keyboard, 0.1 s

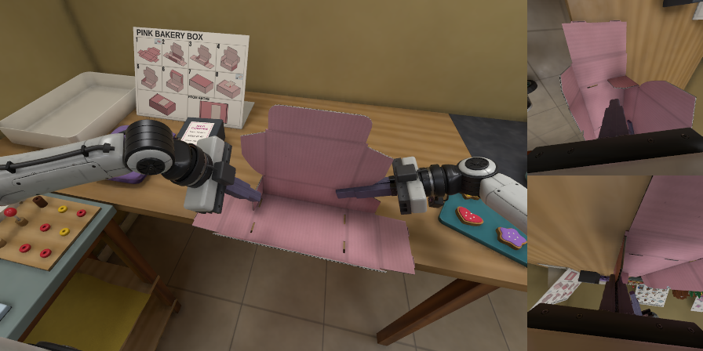R 192 462 387, -88 43 21, -24 -1 -97, 3. L -22 426 344, 53 79 31, 10 -42 90, 0. Base. Head 13 46. Camera 1375, 0 72 69, 100 0 0

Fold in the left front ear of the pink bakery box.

R> x3 L> a15 r2 s7 k3 e3 j1
